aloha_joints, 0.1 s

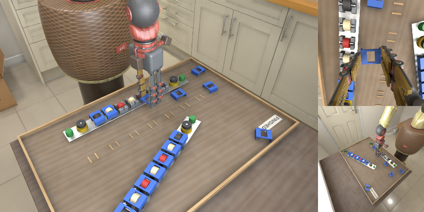R joints 21 21 43 91 1 26 72, 517 -186 79, 0 1 -100, 100 -9 0, 44. Torso joints 367. Base. Camera 940 -641 599, -48 57 -67, 78 63 -2
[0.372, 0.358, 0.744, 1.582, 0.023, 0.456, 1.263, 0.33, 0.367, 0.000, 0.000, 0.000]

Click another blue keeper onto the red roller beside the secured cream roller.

[0.462, 0.311, 0.772, 1.646, 0.004, 0.418, 1.273, 0.26, 0.367, 0.000, 0.000, 0.000]
